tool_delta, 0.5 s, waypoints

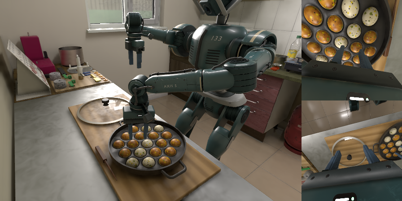R -77 243 904, 0 100 0, 57 0 -82, 68. L -42 429 554, -4 100 2, -98 -4 -18, 44. Base. Camera 508, 1 45 89, 100 -2 0

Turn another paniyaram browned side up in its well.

R500500500500500500500 L561483497495497544500
